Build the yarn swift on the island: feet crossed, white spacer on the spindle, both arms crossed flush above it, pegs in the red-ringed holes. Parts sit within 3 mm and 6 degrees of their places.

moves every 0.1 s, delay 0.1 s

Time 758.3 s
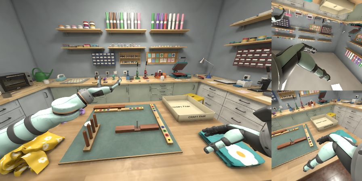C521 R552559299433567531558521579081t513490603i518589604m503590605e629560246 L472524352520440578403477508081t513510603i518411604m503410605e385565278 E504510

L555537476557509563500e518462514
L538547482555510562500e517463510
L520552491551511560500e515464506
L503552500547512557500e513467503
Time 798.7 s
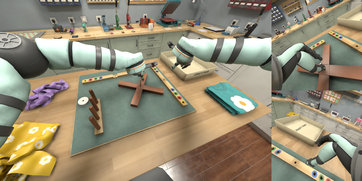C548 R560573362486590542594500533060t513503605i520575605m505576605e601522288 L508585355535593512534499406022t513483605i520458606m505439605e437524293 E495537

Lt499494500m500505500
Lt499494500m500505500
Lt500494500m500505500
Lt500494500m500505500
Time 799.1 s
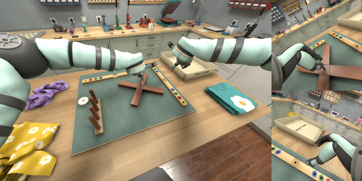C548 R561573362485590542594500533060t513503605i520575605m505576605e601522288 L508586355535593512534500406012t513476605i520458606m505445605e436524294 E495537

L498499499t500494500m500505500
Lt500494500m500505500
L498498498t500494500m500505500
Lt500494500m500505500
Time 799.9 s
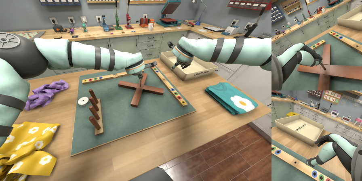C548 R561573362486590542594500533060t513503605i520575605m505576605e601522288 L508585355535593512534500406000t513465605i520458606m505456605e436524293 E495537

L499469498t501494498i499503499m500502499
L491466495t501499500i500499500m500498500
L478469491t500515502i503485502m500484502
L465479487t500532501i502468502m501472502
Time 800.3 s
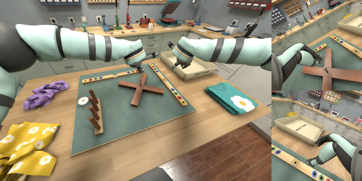C548 R560573362485590542594500533060t513503605i520575605m505576605e601522288 L506573354535593512534500406000t512463604i520458605m505456605e434517291 E495537

L455492484t500535499i500467500m500471500
L450501482t500525498i499476498m500479498
L449504482i498486497m499488498
L449505482i499493498
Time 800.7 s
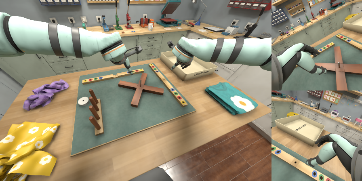C548 R561573362485590542594500533060t513503605i520575605m505576605e601522288 L488568348535593513534500406057t513496605i521427607m506425606e416513284 E495537

L450505481m500498500
L450504481
L450504482
L449505482
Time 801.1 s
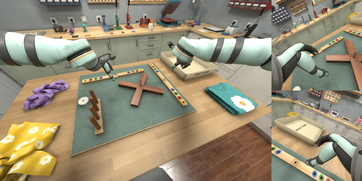C548 R561573362485590542594500533060t513503605i520575605m505576605e601523288 L467570340536593513534500406068t512501604i520420605m505420605e397514273 E495537

L450505482
L451505482
L451504482500499501500
L453509482
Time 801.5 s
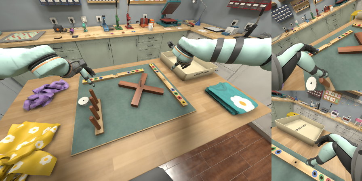C548 R561573362486590542594500533060t513503605i520575605m505576605e601523288 L445573333536593513534500406068t512501604i520420605m506420605e381518257 E495537

L457518484
L468530488e489509480
L483541493
L494542497
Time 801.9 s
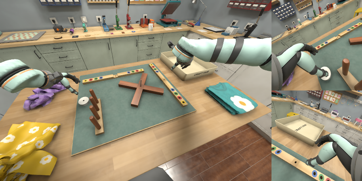C548 R561573362486590542594499533060t513503605i520575605m505576605e601523288 L426582327535593513534500406068t512501604i520420605m506420605e373523243 E495537

L499537499
L501526499
L501514499500500500500
L500507499
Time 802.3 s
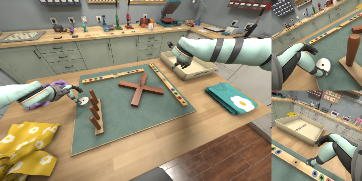C548 R561573362486590542594499533060t513503605i520575605m505576605e601523288 L424598326535593513534500406068t512501604i520420605m506420605e373528246 E495537

L500503499
L501501499
hold
hold
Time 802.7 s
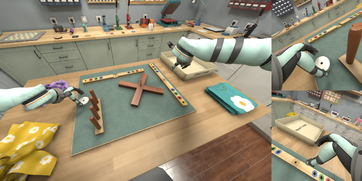C548 R561573362486590542594499533060t513503605i520575605m505576605e601523288 L424601326535593513534500406068t512501604i520420605m506420605e373529247 E495537

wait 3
L501498499
hold
hold
L501499499
hold
hold
L500504499
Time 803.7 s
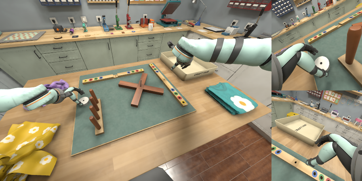C548 R561573362486590542594499533060t513503605i520575605m505576605e601523288 L425601326535593513534500406068t512501604i520420605m506420605e373529248 E495537

L500509499
L501510500
L501509500500501500500t500496500i500502500m500503500
L500506499t500494500i500505500m500505500
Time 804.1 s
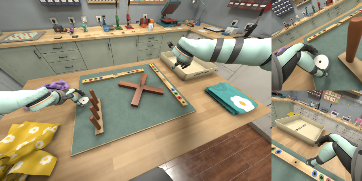C548 R561573362486590542594499533060t513503605i520575605m505576605e601523288 L425605326535593513535500406068t512501604i520420605m506420605e373530249 E495537

L500502498t500494500m500505500
L500500498t500494500i500505500m500505500
L501499499t500494500i500505500m500505500
Lt500495500i500505500m500505500
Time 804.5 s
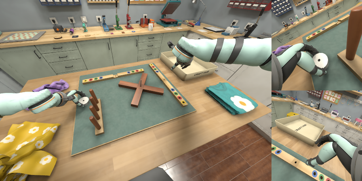C548 R561573362486590542594499533060t513503605i520575605m505576605e601523288 L425607326535593512534500406057t513495604i520425605m505425605e373531249 E495537

Lt500499500i500505500m500505500
Lt500497500i500501500m500501500
Lt501492500i500502500m500502500
hold
Lt500491500i500503500m500503500
L500497499t500492500
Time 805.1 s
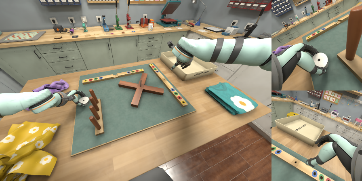C548 R561573362486590542594499533060t513503605i520575605m505576605e601523288 L425607326535593512534500406051t513492604i520428605m506428605e373531250 E495537

L500489499m500504499
L500478499
L500465499
L501455499
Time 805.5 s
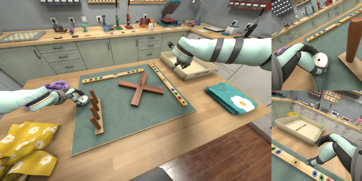C548 R561573362486590542594499533060t513503605i520575605m505576605e601523288 L425602326535593512534500406051t513492605i520428605m506428605e373529248 E495537

L502451499
L504451500e503484492
L512455503
L522460506
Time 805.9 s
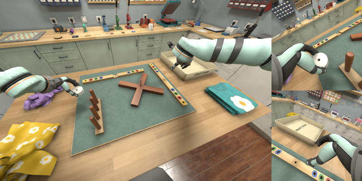C548 R561573362486590542594499533060t513503605i520575605m505576605e601523288 L425582326535593512534500406051t513492605i520428605m506428605e373523242 E495537

L533472510
L541486514
L545497515
L546503514e528493541
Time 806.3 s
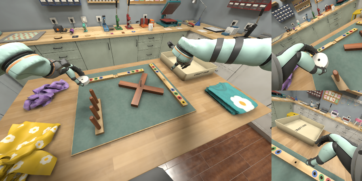C548 R561573362486590542594499533060t513503605i520575605m505576605e601523288 L439571331535593512534499406051t513492605i520428605m506428605e379517252 E495537

L545506514e531495540
L545506514e533497538
L545507513
L545507514
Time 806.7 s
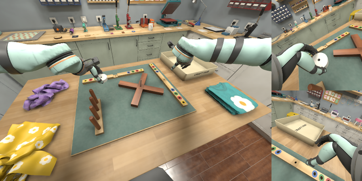C548 R561573362486590542594499533060t513503605i520575605m505576605e601523288 L459573338535593512534499406051t513492605i520428605m506428605e392515269 E495537

L544507514500500499500
L544506514
L544506514
L544507514
